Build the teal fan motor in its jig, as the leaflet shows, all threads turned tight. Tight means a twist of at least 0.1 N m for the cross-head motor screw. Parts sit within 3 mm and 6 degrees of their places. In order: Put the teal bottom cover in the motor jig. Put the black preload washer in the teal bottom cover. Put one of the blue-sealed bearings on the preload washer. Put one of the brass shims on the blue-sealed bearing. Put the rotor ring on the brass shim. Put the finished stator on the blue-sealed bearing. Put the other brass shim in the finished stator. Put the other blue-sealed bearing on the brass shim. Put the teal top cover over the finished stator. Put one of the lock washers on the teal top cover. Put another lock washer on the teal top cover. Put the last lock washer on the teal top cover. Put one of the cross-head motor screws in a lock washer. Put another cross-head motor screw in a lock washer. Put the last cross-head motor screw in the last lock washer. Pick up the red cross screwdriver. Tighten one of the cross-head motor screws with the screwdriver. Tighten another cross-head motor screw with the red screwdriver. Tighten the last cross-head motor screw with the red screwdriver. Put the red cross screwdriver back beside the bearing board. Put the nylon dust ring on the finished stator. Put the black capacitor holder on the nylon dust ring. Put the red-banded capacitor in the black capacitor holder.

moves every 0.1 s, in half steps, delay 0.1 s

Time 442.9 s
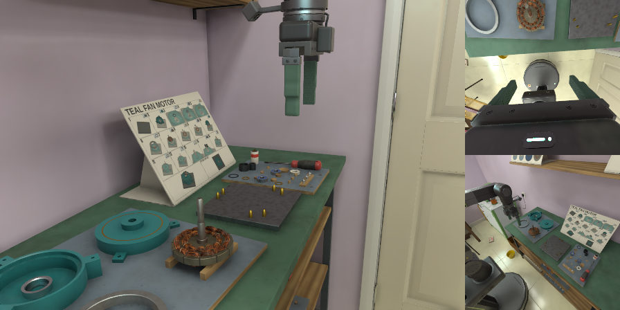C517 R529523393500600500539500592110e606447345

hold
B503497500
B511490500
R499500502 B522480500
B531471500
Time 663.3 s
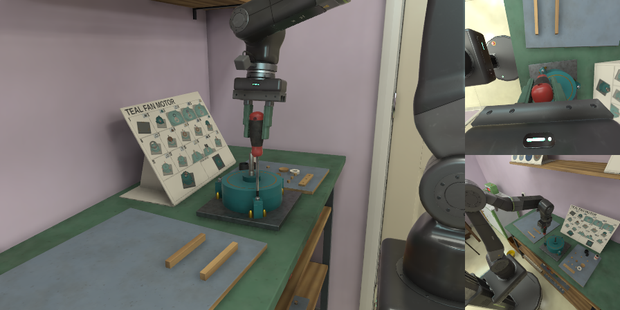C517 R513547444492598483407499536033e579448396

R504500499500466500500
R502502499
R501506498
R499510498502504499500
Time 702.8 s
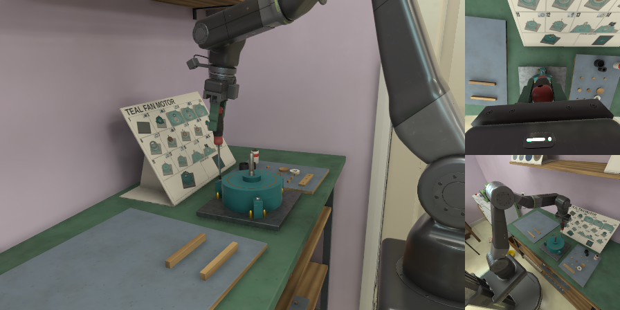C517 R489549479484598507535499594033e558457412

R505504503500586500500
R507504502500598500500
R506504500500600500500
R506504500500600500500
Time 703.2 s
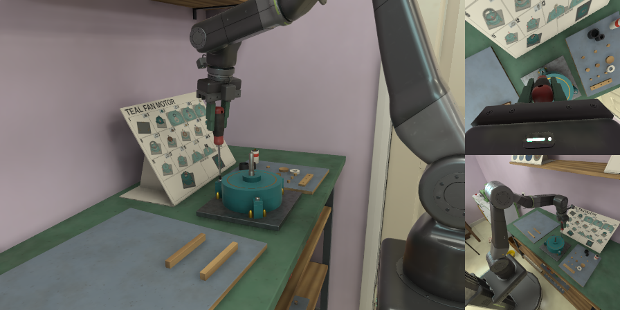C517 R489549479490598515580499560033e557457411

R508504500498594501500
R506504498500574500500
R506504498500552500500
R504504499500528500500
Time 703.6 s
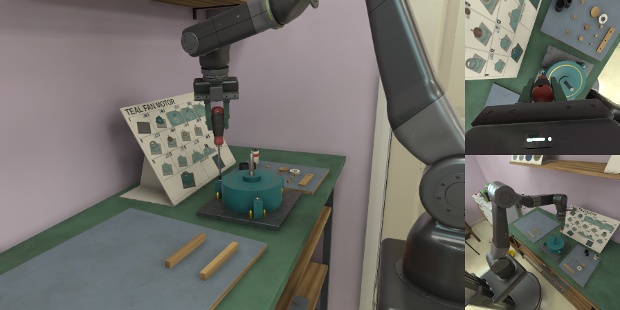C517 R490549480501598518600499500033e553458411

hold
hold
R502502499500494500500
R502500499500488500500
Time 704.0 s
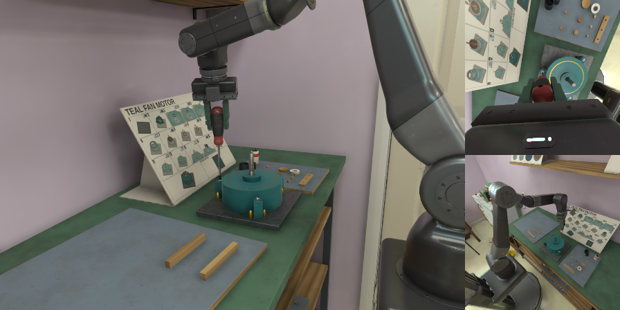C517 R490549480503598518599498489033e553459412

R502488499501490502500
R504476499
R506472500
R511476503496502501500
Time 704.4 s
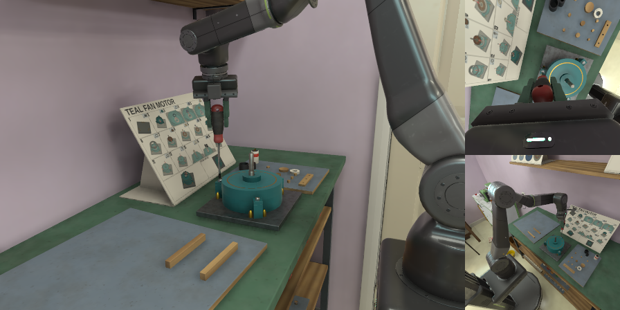C517 R490547480502598518600499496033e554458411

R527474513478514505500
R547468523460530512500
R568466538448542520500
R580470551443550526500
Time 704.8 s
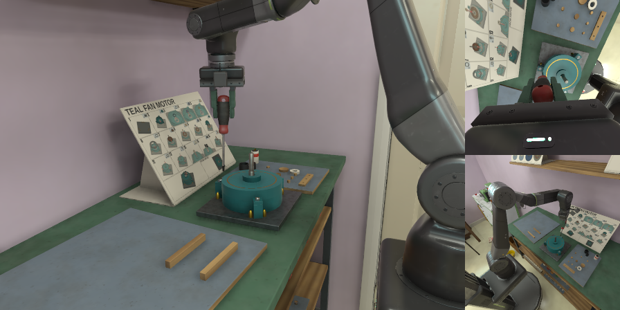C517 R496541483499600503599502484033e557458415

R587478559447554531500
R590486562450556536500
R589492565458560540500
R588502569462562541500
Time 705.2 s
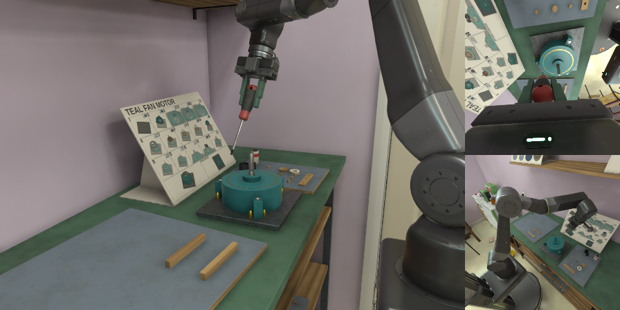C517 R514536495471591470584509446033e567460429

R587512572469562541500
R585522572473564542500
R581534572479566542500
R581546572485566538500
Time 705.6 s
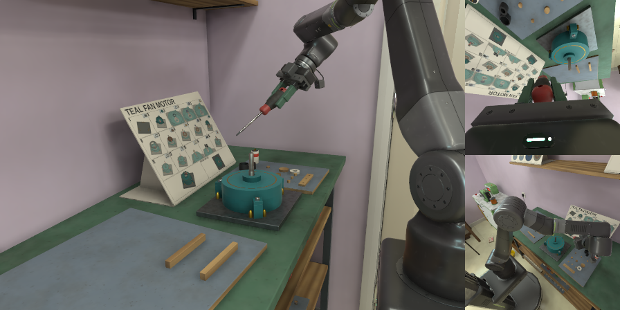C517 R532539511431567473546512412033e582462440

R576560569488564535500
R570574564492562534500
R561588557494558529500
R552598547495552525500
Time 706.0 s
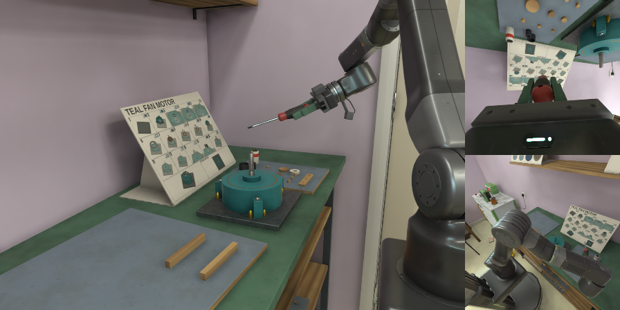C517 R546550525411546502503509400033e595467449

R538606536496546520500
R530610529498538515500
R520604517499526511500
R511594507500514506500
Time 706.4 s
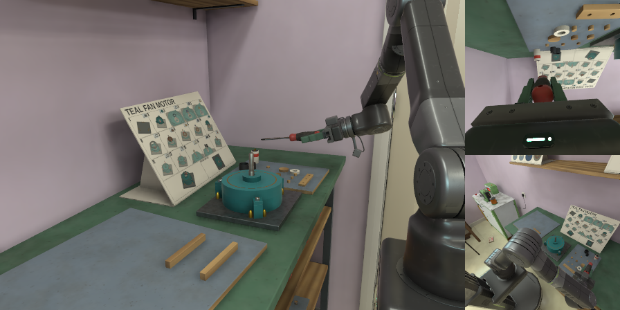C517 R557571535411531534465502406033e603478462

R505574503501506502500
R500554500
R499538498
R499526496
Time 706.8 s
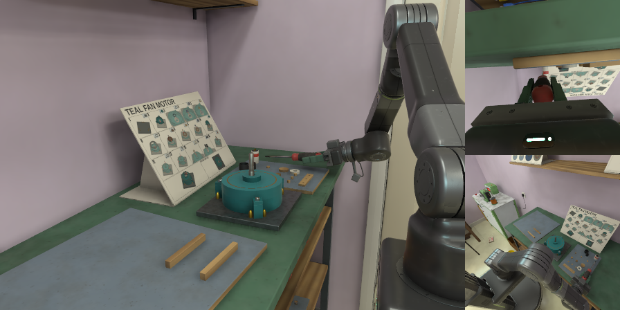C517 R560591537414527543456500410033e606489471

R499514498
R499506498
hold
hold
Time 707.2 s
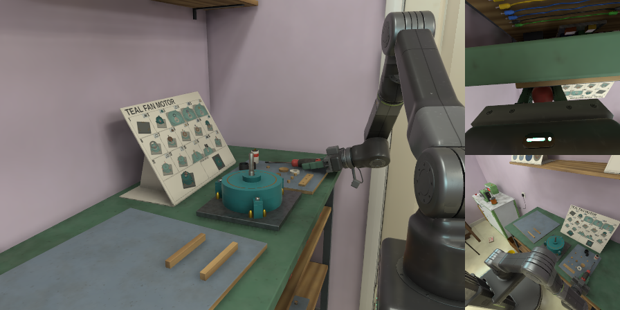C517 R560595537414527543456500410033e606492474

hold
hold
hold
R498498499
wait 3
R499498498500500500513
hold
hold
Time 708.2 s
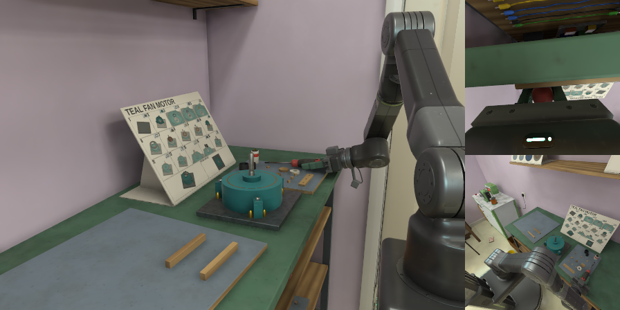C517 R559595537414528543456500410033e606492474

hold
hold
hold
hold
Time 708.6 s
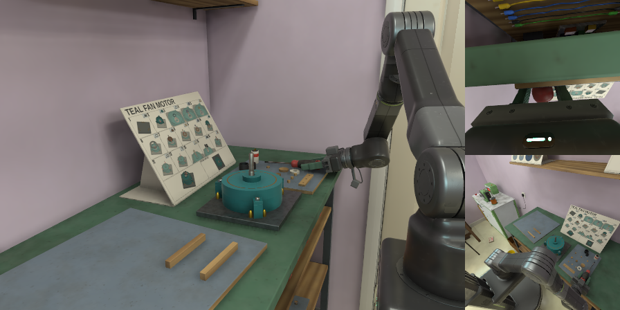C517 R559595537414527543456500410046e606492474

hold
R501492496
R502484493501498498500
R501470489509482487500
